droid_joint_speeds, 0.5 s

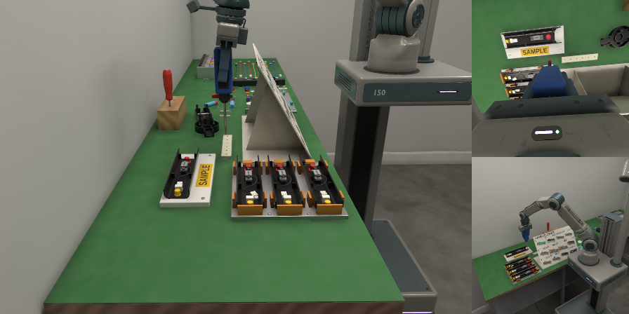R joints 48 37 -16 89 7 48 26, 348 -518 252, -1 -14 -99, -100 1 0, 42. Torso joints 611. Base. Camera 1287 -482 446, -91 -1 -40, 0 100 -1

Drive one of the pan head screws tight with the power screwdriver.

[-0.36, 0.20, -0.01, -0.16, 0.00, 0.00, 0.39, 0.71, 0.000, 0.000, 0.000, 0.000]
